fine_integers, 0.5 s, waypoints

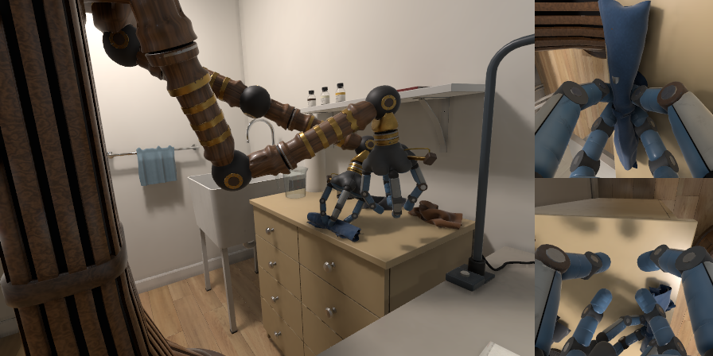R 646 -327 259, 17 0 -99, -69 71 -12, 50, tips 0 -35 179, 35 0 179, 0 35 179, -35 0 179. L 597 -138 174, -57 2 -82, 61 68 -40, 12, tips 0 16 179, 19 -2 180, 1 -16 180, -16 2 179. Base. Camera 0 -781 494, 48 86 -18, 86 -50 -7
64555,-32720,25884,-11359,27561,-1020,4995,0,-3505,17862,3510,10,17864,4,3450,17902,-3528,-27,17888,59670,-13789,17401,-10247,-23462,2899,1186,0,1578,17950,1894,-175,17965,102,-1568,17958,-1605,187,17909,0,0,0

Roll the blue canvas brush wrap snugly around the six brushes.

64546,-32757,25874,-11359,27562,-1026,5037,0,-3537,17874,3520,15,17860,3,3438,17906,-3517,-37,17892,59572,-13694,17370,-10244,-23450,2913,16,0,1183,17757,1203,31,17640,-2,-908,17635,-1065,-17,17635,2,-2,1
